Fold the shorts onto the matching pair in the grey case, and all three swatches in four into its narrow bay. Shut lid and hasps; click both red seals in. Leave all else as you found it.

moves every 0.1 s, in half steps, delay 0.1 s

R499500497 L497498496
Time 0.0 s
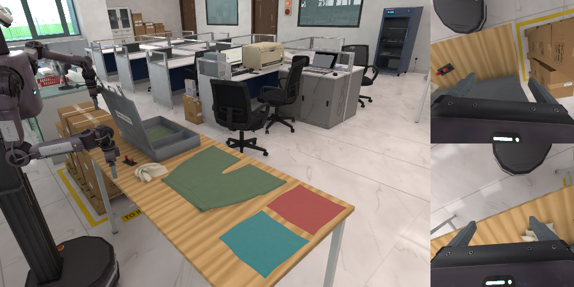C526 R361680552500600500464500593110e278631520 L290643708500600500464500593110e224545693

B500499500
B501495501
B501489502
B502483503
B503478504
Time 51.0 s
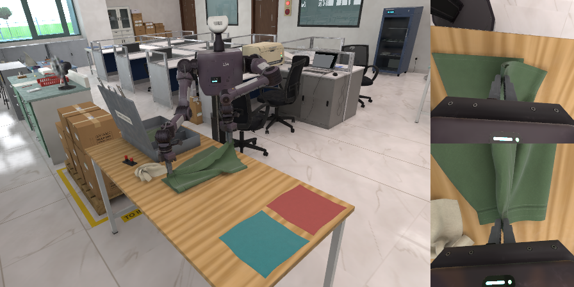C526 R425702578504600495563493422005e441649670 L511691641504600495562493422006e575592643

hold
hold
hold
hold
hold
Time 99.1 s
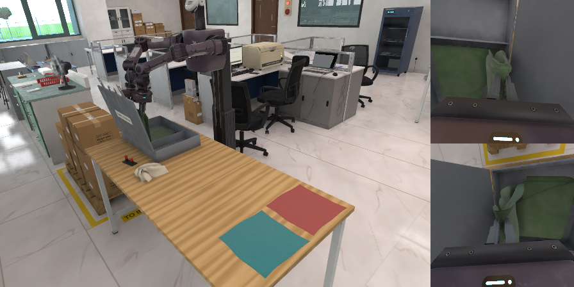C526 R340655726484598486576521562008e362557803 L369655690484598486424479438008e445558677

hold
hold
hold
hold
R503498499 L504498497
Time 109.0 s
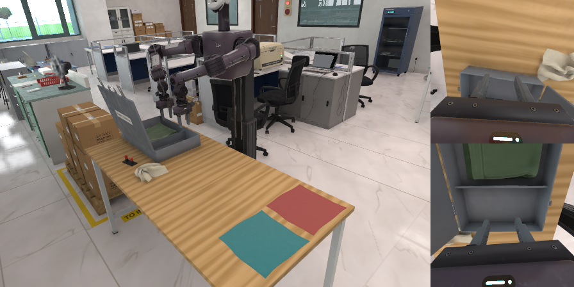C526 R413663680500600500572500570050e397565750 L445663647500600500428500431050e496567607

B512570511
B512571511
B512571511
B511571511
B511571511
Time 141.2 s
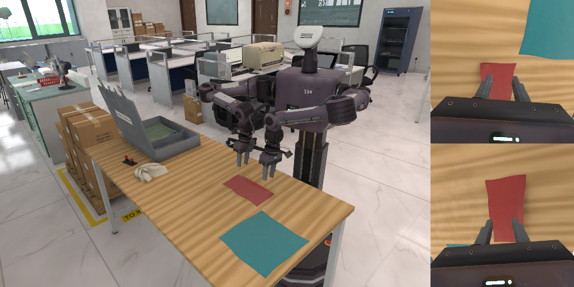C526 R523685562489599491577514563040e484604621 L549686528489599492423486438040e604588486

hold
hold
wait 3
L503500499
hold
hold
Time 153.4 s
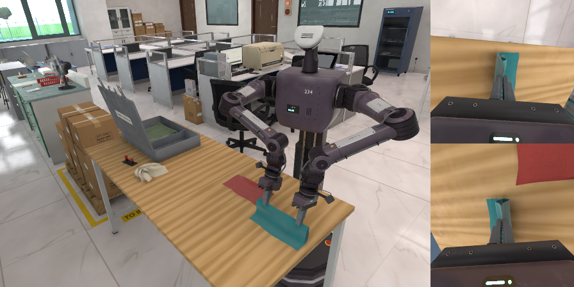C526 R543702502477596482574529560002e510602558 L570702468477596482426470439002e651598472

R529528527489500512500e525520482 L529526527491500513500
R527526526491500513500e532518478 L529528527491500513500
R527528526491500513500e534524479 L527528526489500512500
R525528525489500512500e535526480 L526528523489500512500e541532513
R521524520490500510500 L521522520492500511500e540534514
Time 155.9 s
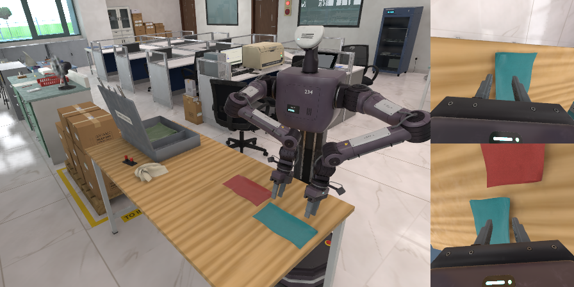C526 R557702513476595481574530560040e516601554 L585702480476595481426469440040e665602474

hold
hold
R497498505 L498498504
R490498515501494498500 L492496507501506498500
R481496526504486497500 L485494510500514496500
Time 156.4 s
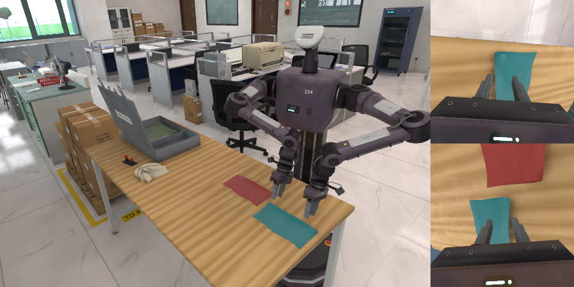C526 R557702513476595481574530560040e516601554 L584703480476595481426469440040e665602474

R473496538505478498500 L476494510499522493500
R467496546508472498500 L473494513500528491500
R466494547509470496500 L471494516503530490500
R468496547509470496500e457480543 L474494515503530490500
R469496545508470498500e464476542 L475494514502530492500
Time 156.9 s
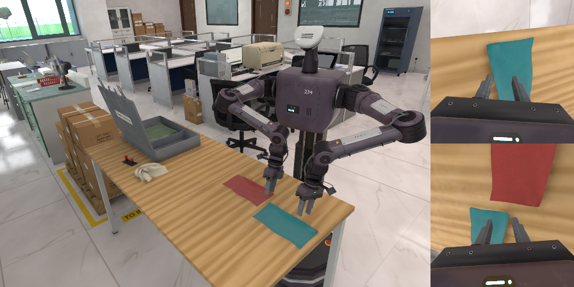C526 R550701523483597483560524576040e505597564 L578702483479597487413475457040e656601472

R471496541508470498500 L476496512500528491500e455490494
R474496541509472496500 L478496511500528491500
R474498541509472496500 L478496511502530492500
R473498538508470498500 L478498511503530490500
R476498537508470498500 L479496509501530489500
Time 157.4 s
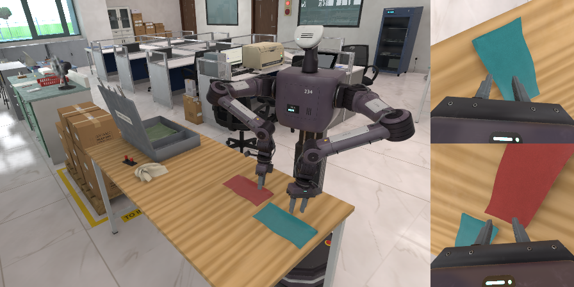C526 R542701534490599487537516592040e496592575 L571701485485599493403484484040e646599472

R478498533509470496500 L482496509500530491500
R479500532509470496500 L485498508502530492500
R481498531508472498500 L486500506502528492500
R482498529508472498500e485504533 L486500504500528491500
R484498526508470498500e484512535 L489498503500530491500
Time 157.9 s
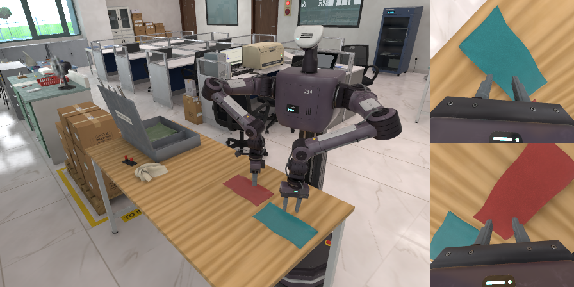C526 R535701543496600493509507599040e490589586 L566700487492600498401493512040e635597473

R485500524508470498500e487518529 L490498502502530492500
R486500522508470498500e490518527 L490498502501530494500
R490502519505470498500e493510521 L491500500500530496500e466490509
R491502518503470499500 L492504498500530496500e474492507
R490506515500470500500 L488504496500530500500e478498507
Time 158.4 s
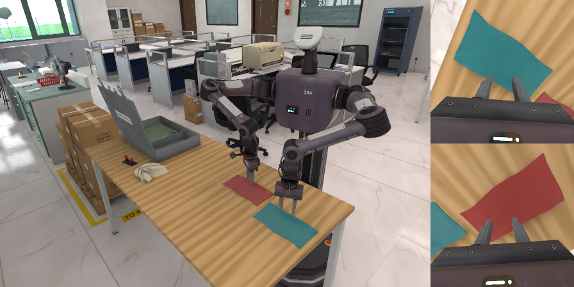C526 R531701549500600500481500598040e487593594 L563701487500600500408500540040e627595475

R490512515500468500500e494512515 L494512499500530500500e483504507
R491514513499468502500e495522518 L492512498499530502500e481498506
R493520514499470502500e496518512 L494518499500530500500e481502506
R494522511500470500500e498514504 L494524499500532500500
R496526507500472500500e497524505 L497528501500530500500
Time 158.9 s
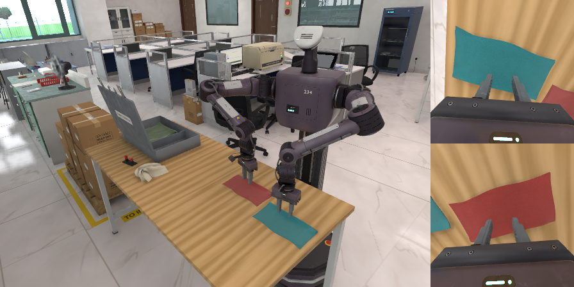C526 R528705553500600499452500588040e486595599 L560704486500600500424500565040e622594476

R498532504500474500500e500532504 L500532500500526500500
R501540503500484500500e502534496 L502540501
R502542501 L502542501499504502500
R504528502 L502526501
hold
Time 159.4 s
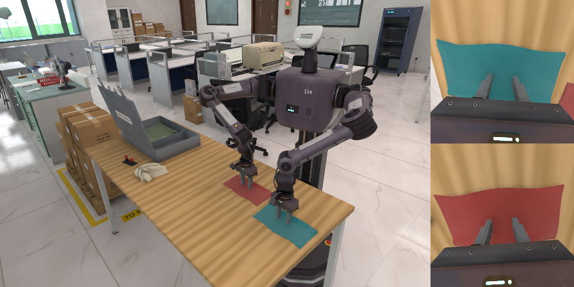C526 R527715554500600500437500578040e486603599 L559714486500600500437500578040e618599478

hold
L504500502
hold
hold
R503498499 L503498499
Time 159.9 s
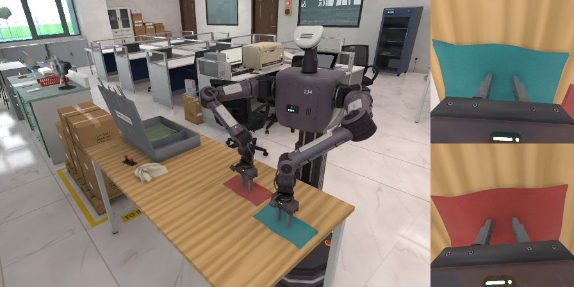C526 R527716554500600500437500578040e486604599 L559716486500600500437500578040e618600478

R505498496 L505498498
L505498498
hold
hold
hold
R502500501 L502502501
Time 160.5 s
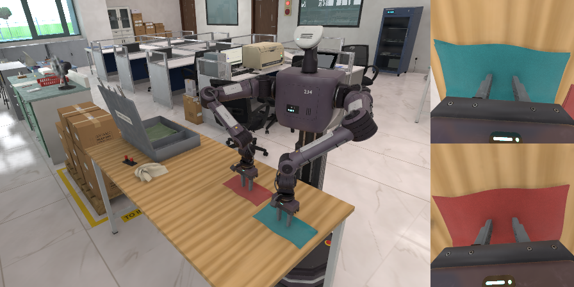C526 R528716553500600500437500578040e486604598 L560715486500600500437500578040e618600478

R502502501 L502504501
R502504501 L502506501
R502504501 L502506501
L502506501
R502500501 L502506501
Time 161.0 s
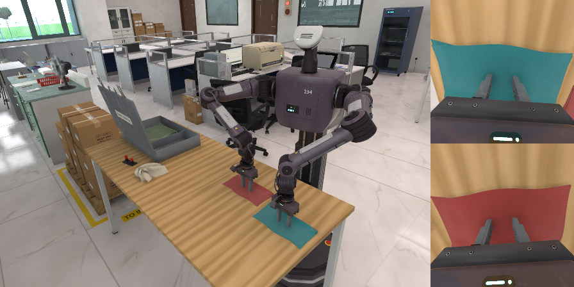C526 R528717553500600500437500578040e486604598 L560717486500600500437500578040e618601478

R502502501 L502506501
L502508501
R502502501
L504506502
R502502501
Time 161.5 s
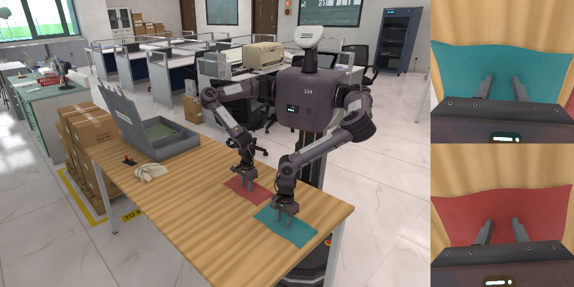C526 R528717553500600500437500578040e486605598 L560717486500600500437500578040e618601478

R502502501500500500492 L502504501500500500493
hold
R502502501
L504506502500500500504
R502504501
L504504502
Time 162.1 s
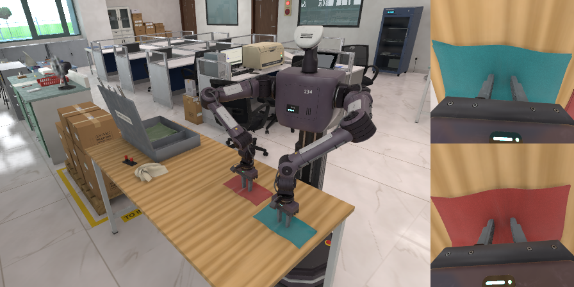C526 R528717553500600500437500578033e486605597 L560717486500600499437500578033e618601478

R502502501500500500496 L504504502500500500495
hold
L504506502
hold
L504504502
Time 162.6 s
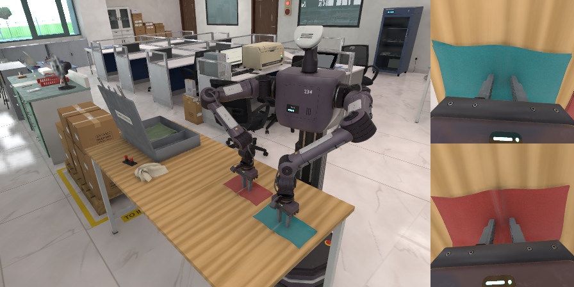C526 R528717553500600500437500578029e486605597 L560717486500600499437500578031e618601478

R502504501
R502504501500500500494 L504504500501500498495
L504506500
R502502501
hold
L504504500
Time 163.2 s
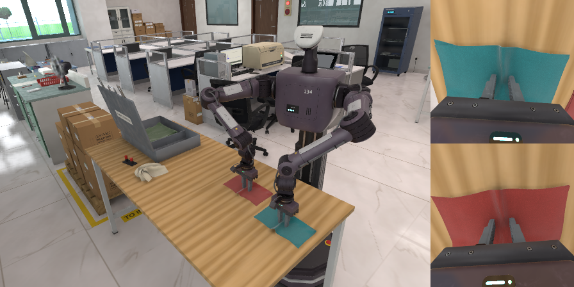C526 R528717553500600500437500578029e486605597 L559717486500600500437500578024e617601478

R502504501
hold
hold
R502502501500500500495 L504506500500500500494
hold
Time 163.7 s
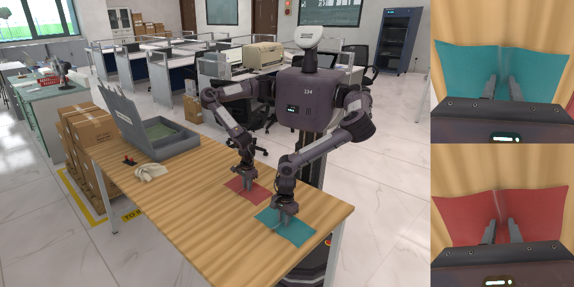C526 R528717553500600500437500578019e486605597 L559717486500600500437500578024e617601478

hold
R503504499
L504504500
hold
R503502499500500500494 L504506500500500500494
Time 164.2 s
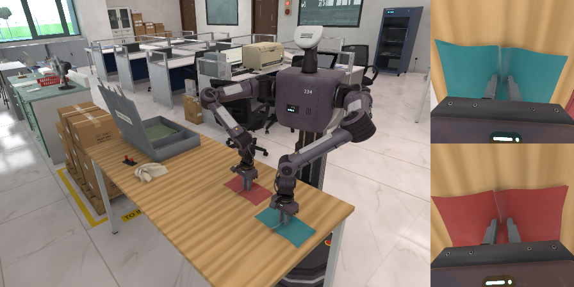C526 R528717553500600500437500578019e486605597 L559717486500600500437500578019e618601478

hold
hold
R502504501
R502504501498500499496 L504504500500498500495
hold
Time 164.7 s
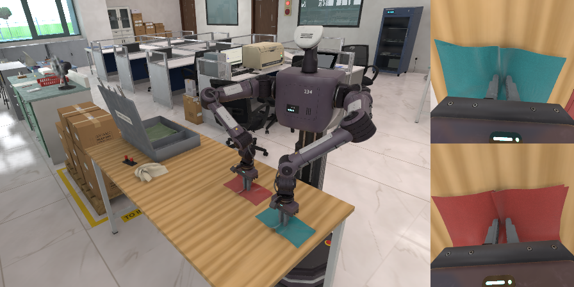C526 R528717553500600500437500578009e486605597 L559717486500600500437500578010e618601478

R502502501500500500497 L504506500500500500497
hold
R502502501500500500495
R502504501
hold
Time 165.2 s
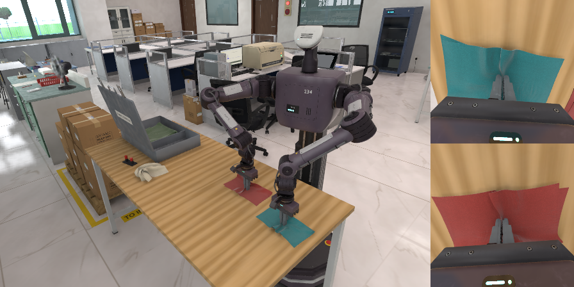C526 R528717553500600499437501578002e486605598 L559717486499600500437499578003e618601478

hold
hold
hold
R502502501
hold
R502504501
hold
L504504500
hold
L504506500
hold
R502502501
hold
R502504501
L504504500
hold
L504506500
hold
hold
hold
hold
R502502501
L504504500
R502504501
L504506500
hold
hold
hold
hold
R502502501 L504504500
hold
R502504501 L504506500
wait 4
R502502501
hold
R502504501 L504504500
hold
hold
L504506500
hold
hold
R502502501
hold
R502504501
hold
L504504500
hold
L504506500
hold
hold
R502498501
hold
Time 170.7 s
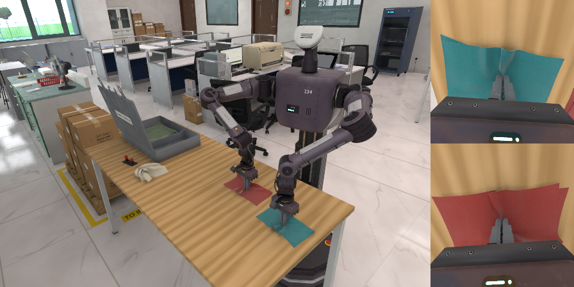C526 R528717553500600499437501578002e486605598 L559717486499600500437499578003e618602478

hold
hold
R503500499500500500511 L504494500
R503500499500500500517 L506482501499500497500
L504474502
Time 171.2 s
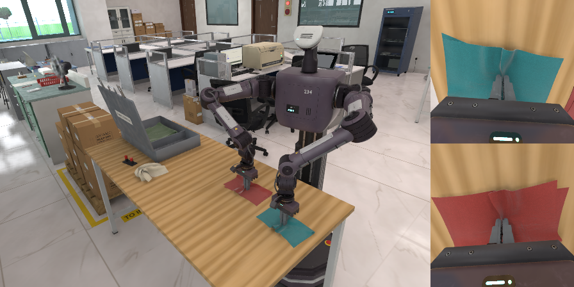C526 R528717553500600500437501578002e486605598 L560716486500600500437500578003e618601478

R502500501500500500517 L502474501
R501500503 L502472501
R501500503500500500507 L501472503
L502474501
R502500501499500502505 L502474501
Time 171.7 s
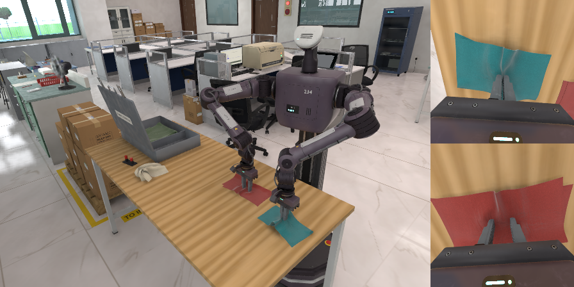C526 R528717553500600500437501578031e486605598 L560709486501600500437501578003e620597477

L502474501
R502500501500500500504 L502474501
L502472501
L502472501
L502474501
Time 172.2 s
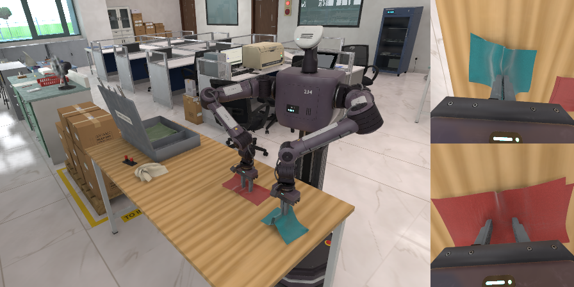C526 R528717553500600499437501578040e486605598 L560702486501600500437501578003e621593477

L502474501
L502474501
R501498503 L502474501
R501494503 L502472501
R502488501500500500515 L501474503
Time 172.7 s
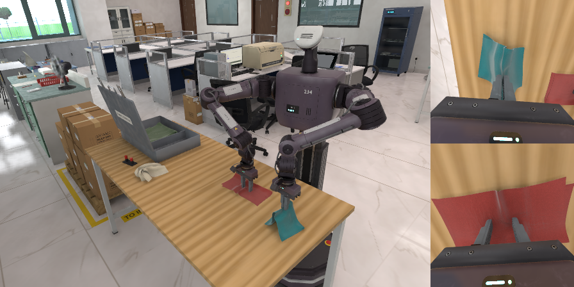C526 R528717553500600499437501578040e486605598 L560695486501600500437501578003e623589476

R502484501 L501474503
R502484501500500500530 L502472501
R502490501 L502472501
L502474501e501482503
R502502501 L502474501
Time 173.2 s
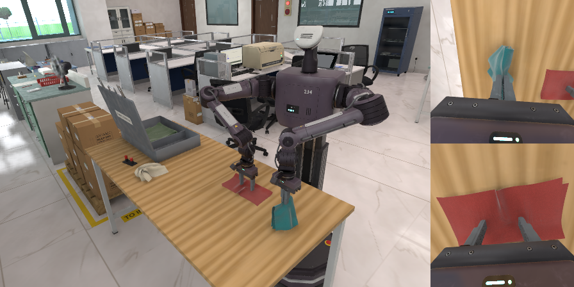C526 R528714553500600499437501578070e486603599 L560688486501600500437500578003e625585476

R502504501 L502476501
R502504501 L502484501
hold
hold
hold
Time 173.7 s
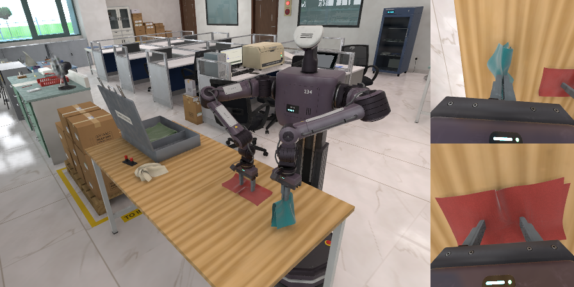C526 R528715553500600499437501578070e486604599 L560684486501600500437501578003e626582477

hold
hold
hold
hold
hold
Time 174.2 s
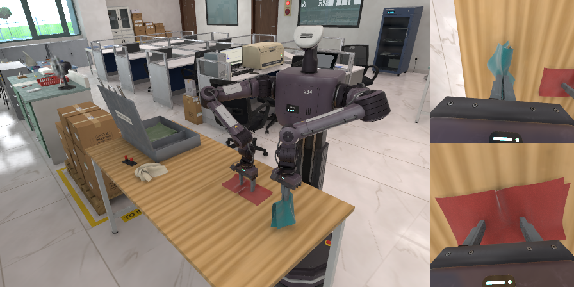C526 R528715553500600499437501578070e486604599 L560684486501600500437501578003e626582477

hold
hold
hold
R502500501
R502502501
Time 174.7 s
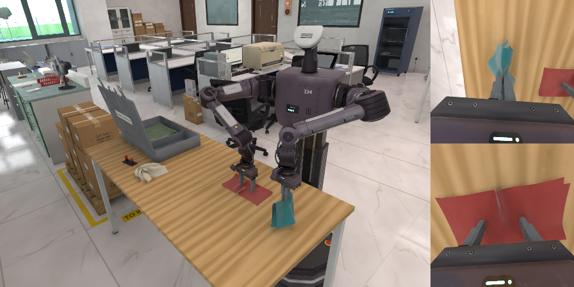C526 R528715553500600499437501578070e486604599 L560684486501600500437501578003e626582477

R502504501
R502504501
R502504501
hold
R503502504
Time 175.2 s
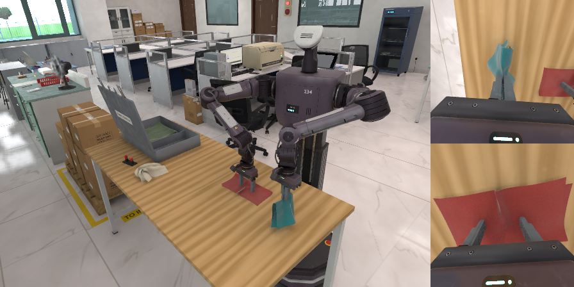C526 R528716553500600499437501578070e486604598 L560684486501600500437501578003e626582477

R504502502
R502502501
hold
R502502501
hold
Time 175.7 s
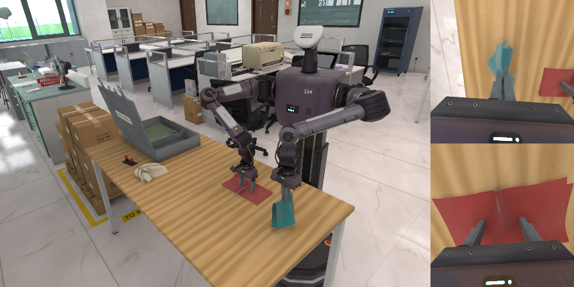C526 R528717553500600499437501578070e486605598 L560684486501600500437501578003e626582477

R502502501
R502502501
hold
R502504501500500500491
hold
hold
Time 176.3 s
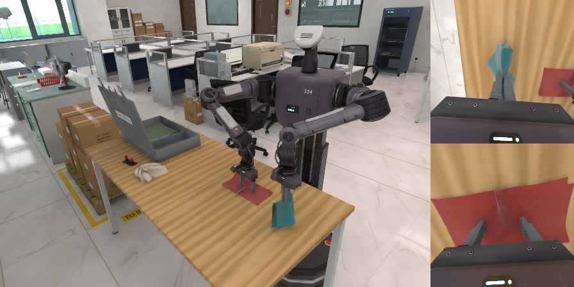C526 R528717553500600500437500578070e486605598 L560684486501600500437501578003e626582477

hold
hold
hold
R502504501500500500496
hold
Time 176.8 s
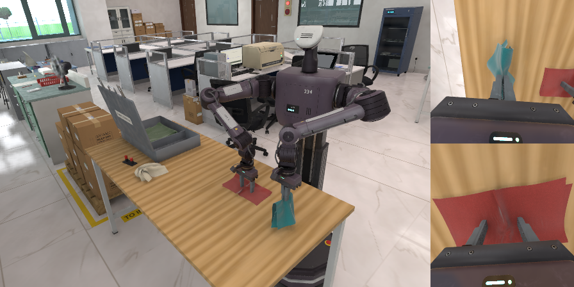C526 R528718553500600500437500578058e486605598 L560684486501600500437501578003e625582477

R502504501500500500492
hold
R501504503500500500495
hold
R501504503500500500493
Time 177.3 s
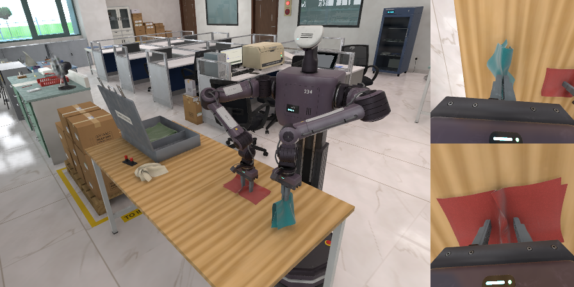C526 R528718553500600500437500578045e486605597 L560684486501600500437501578003e625582477

hold
R501504503500500500495
hold
R502504501500500500493
hold
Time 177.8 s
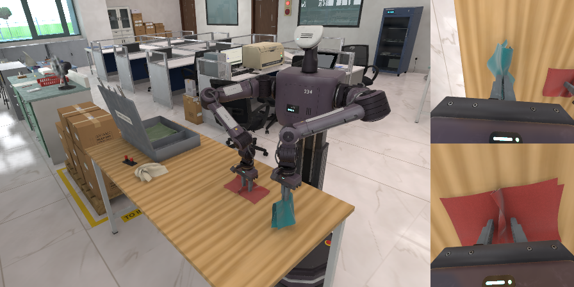C526 R528718553500600500437500578028e486605598 L560684486501600500437501578003e625582477

R501504503500502500494
hold
R502506501500500500493
hold
R501504503500500500494
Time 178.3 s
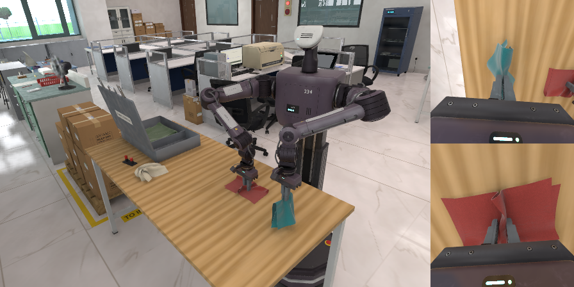C526 R528718553500600500437500578016e486605598 L560684486501600500437501578003e625582477

hold
R501506503500500500495
hold
hold
R502504501
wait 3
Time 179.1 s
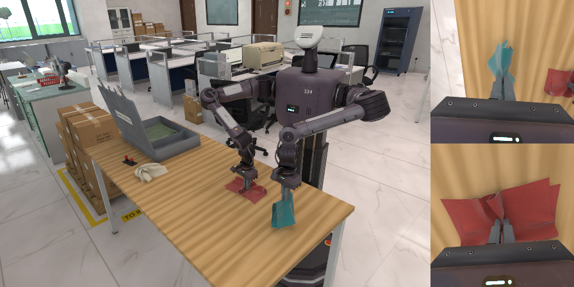C526 R528717553500600500437500578005e486605598 L560684486501600500437501578003e625582477

hold
hold
hold
R502506501
hold
hold
R502504501
hold
hold
hold
hold
hold
hold
R502506501
hold
hold
R502504501
hold
hold
hold
hold
hold
hold
R502506501
hold
hold
R502504501
hold
hold
hold
hold
hold
hold
R502506501
hold
hold
R502504501
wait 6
R502506501
hold
hold
R502504501
hold
hold
hold
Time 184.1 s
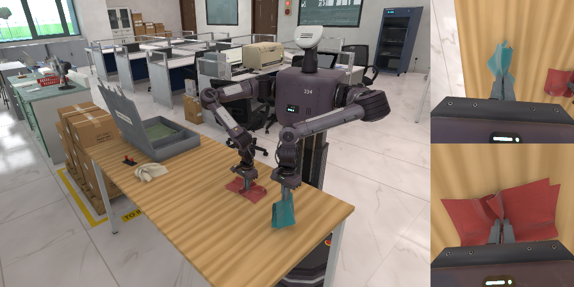C526 R528717553500600500437500578005e486605598 L560684486501600500437501578003e625582477

hold
R502502501
R502500501
R502494501
R504490502500498500495
R504484502 L504498502
R501476503
R502468501
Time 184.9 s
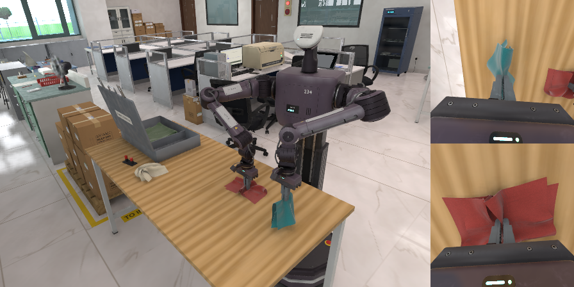C526 R528716553500600500437500577004e486604598 L560684486501600500437501578003e626582477

R502464501
R502462501
R502460501
R500460500
R502460501
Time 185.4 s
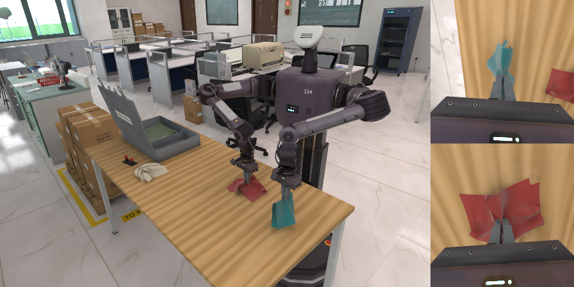C526 R528706553500600500437500577003e485599601 L560684486501600500437501578003e626582477

R504462502
R502462501
R501460503
R502460501e501474503
R502460501
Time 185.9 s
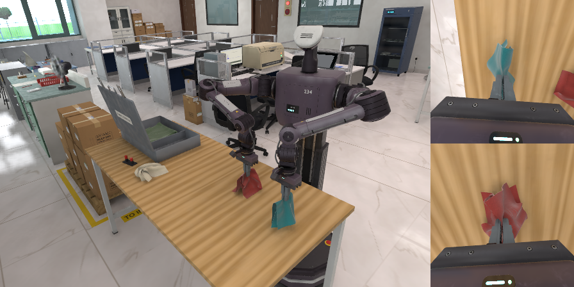C526 R528695553500600500437500577003e484594604 L560684486501600500437501578003e626582477

R502462501
R502462501
R502464501
R502476501
hold
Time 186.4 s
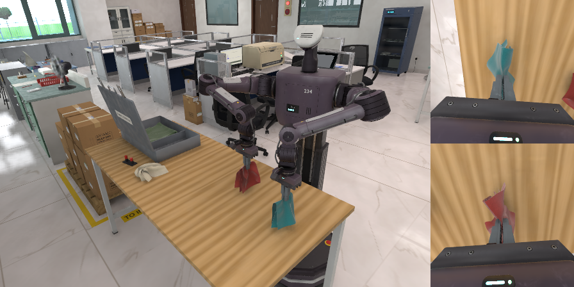C526 R528685553500600500437500577003e485589606 L560684486501600500437501578003e626582477

hold
hold
hold
hold
R504500502
